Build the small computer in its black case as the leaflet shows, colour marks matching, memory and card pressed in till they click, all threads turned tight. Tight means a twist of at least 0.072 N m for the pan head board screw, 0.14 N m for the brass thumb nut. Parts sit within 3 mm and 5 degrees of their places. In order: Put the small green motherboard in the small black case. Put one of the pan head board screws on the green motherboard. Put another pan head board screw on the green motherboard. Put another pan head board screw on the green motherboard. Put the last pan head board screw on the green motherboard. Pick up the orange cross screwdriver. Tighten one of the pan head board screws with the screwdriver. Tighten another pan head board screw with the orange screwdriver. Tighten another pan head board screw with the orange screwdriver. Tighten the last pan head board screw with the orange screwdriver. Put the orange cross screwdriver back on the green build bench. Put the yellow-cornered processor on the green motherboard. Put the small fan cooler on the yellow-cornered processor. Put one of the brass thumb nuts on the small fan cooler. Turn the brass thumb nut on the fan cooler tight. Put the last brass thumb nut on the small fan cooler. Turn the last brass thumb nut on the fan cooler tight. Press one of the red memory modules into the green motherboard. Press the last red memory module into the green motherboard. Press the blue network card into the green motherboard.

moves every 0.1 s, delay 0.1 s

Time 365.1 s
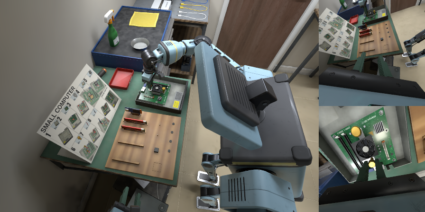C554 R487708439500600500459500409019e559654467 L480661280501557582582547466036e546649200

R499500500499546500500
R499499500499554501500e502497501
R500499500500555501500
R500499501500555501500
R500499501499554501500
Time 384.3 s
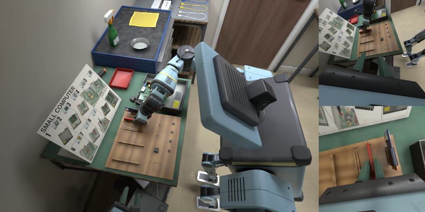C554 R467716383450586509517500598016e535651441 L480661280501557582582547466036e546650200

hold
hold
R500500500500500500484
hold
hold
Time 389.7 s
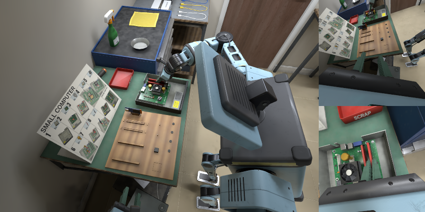C554 R498712454452587513526500597005e594656480 L480661280501557582582547466036e546650200

R501509501500500498500
R501511501
R502513501499500497500
R502515502
R502518502499500496500
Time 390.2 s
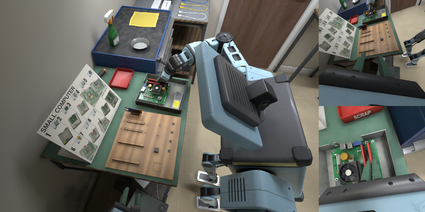C554 R498713454451587513525500597005e594656480 L480661280501557582582547467036e546650200

R503520502
R503522502499500495500
R503523502e495499500
R503523503499501495500
R499501501500500500500
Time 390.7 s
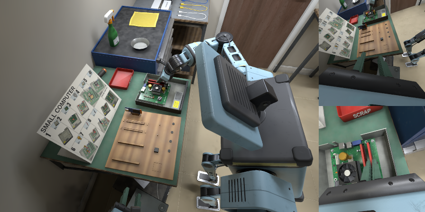C554 R498714454452587512525500597005e593656480 L480661280501557582582547467036e545650200

hold
hold
hold
hold
hold
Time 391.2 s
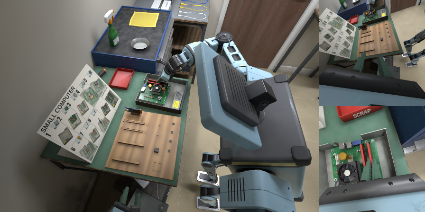C554 R498714454452587512525500597005e594656480 L480661280501557582582547466036e545650200

R499499501
R498497501
R498497501500500501500 L500501500
hold
hold
hold
R500500500500500500500
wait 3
R500500500500500500510
R500500500500500500508
hold
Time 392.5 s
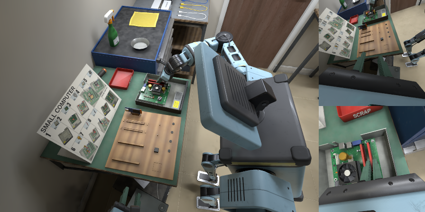C554 R498714454452587512525501597014e594656480 L480661280501557582582547466036e546650200

hold
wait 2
R499492501
R498483500
R494476492
R489474481501499500503
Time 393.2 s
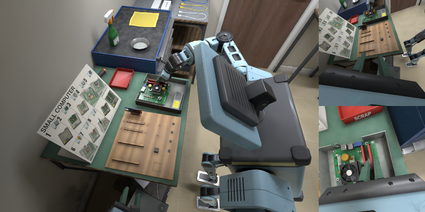C554 R498709454452587512525501597013e593654480 L480661280501557582582547466036e546650200

R481481468501498501500
R475492457500498501500e461486489
R473497453499498500500
R472496453500498500503
R473497453500498500500
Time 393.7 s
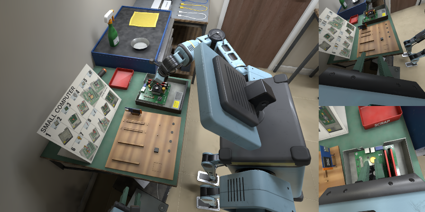C554 R486702433451586511522500598019e572648473 L480661280501557582582547466036e545650200

R472497452500497501500
R473498453e458492472
R473497453500498500503e460491469
R473499454500497500500e463495468
R475503457e467498468
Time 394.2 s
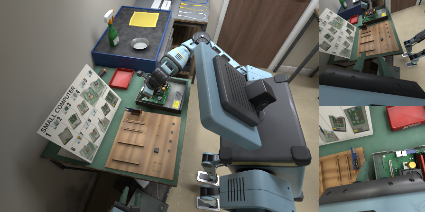C554 R471700407450586509518500598022e549645457 L480661280501557582582547466036e546650200

R484511472499499501500
R493517487
R498513497
hold
hold
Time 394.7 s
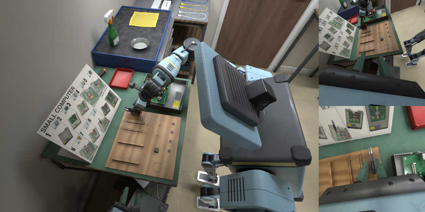C554 R465706397449586508516501599022e543647450 L480661280501557582582547466036e546650200

hold
hold
hold
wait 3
R500503500500500500496
R500506500500501500500
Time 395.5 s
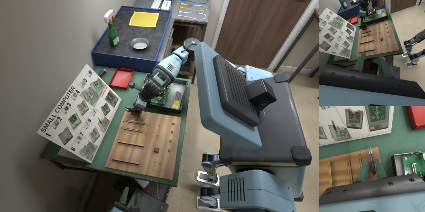C554 R465706397449586508516501599022e543647451 L480661280501557582582547466036e546650200

R500509500
R500511500
R500511500
R500508500
R500505500
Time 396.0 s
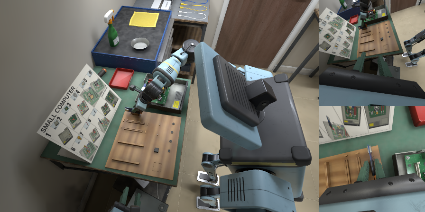C554 R465711397449586508517501599018e542650450 L480661280501557582582547466036e546650200

R500503500
hold
hold
R500500500500500500482
hold
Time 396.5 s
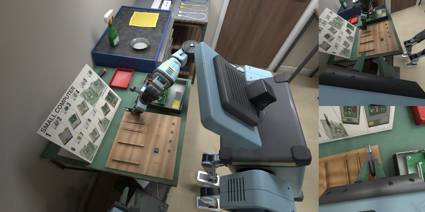C554 R465712397449586508517501599018e542650450 L480661280501557582582547466036e546650200

hold
hold
hold
hold
R500490500
R501478501
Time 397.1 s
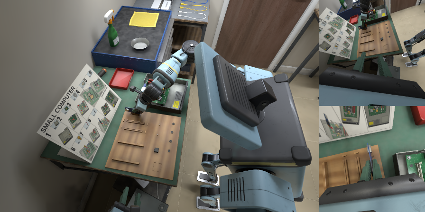C554 R465710397449586508517501599008e542649450 L480661280501557582582547466036e546650200

R505471508 L500500500
R510470517500501500500e516483513
R517478530500502500500
R523487539500503501500
R525492543500503501500
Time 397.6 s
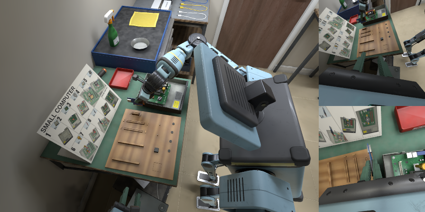C554 R472698409449585509520501598008e553644460 L480661280501557582582547466036e545651200

R525495542500503501500
R522503538e535503523
R518511532501502500500
R510517518
R504519506500501500500
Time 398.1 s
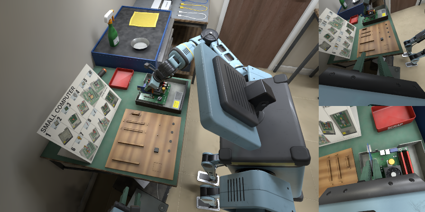C554 R483701427448585512523501597008e568647471 L480661280501557582582547466036e545651200

R500513500
hold
R500500500
hold
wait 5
R503501500501501498500
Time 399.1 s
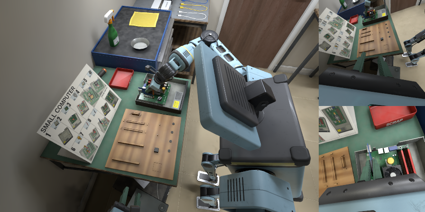C554 R483704427448585512524501597008e568649471 L480661280501557582582547466036e545650200

R506501501501501497500
R505502500501501498500
R502503500
R500505500
R500505500
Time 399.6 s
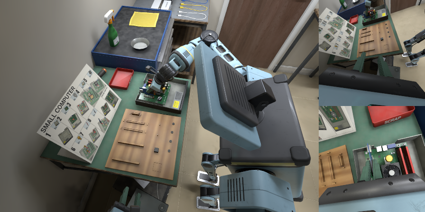C554 R484705427451586514525499597008e568649471 L480661280501557582582547466036e545650200

R500504500
R500504500
R501505500
R501506500
hold
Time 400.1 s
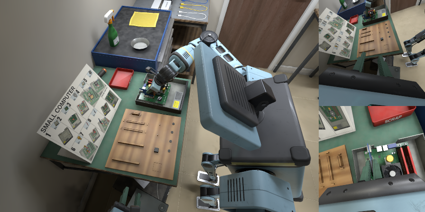C554 R484706427450585514525499597008e568649471 L480661280501557582582547466036e545650200

R501506500
hold
hold
hold
hold
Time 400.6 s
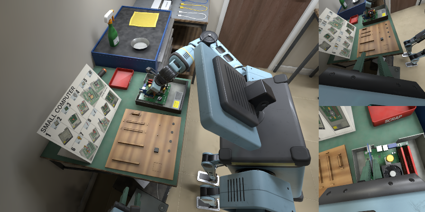C554 R484707427450585514525499597008e568650471 L480661280501557582582547466036e545651200

hold
R501506500499500498500
R501508501
R501511501499500497500
R501513501
